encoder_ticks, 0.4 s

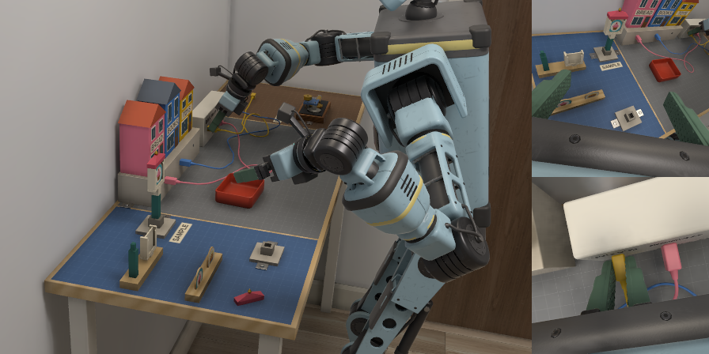R joints 80 39 -80 101 48 -76 65, 552 -188 57, 48 -1 -88, -2 -100 -1, 13. L joints -21 49 74 119 -67 87 -28, 277 495 274, 68 -54 -50, -56 -82 12, 110. Torso joints 505. Base. Camera 64 1714 836, 15 -89 -43, -98 -20 7
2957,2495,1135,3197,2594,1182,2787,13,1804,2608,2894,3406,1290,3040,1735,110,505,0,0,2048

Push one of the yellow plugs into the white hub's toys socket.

2958,2493,1136,3196,2587,1181,2794,27,1804,2608,2895,3406,1290,3040,1735,110,505,0,0,2048
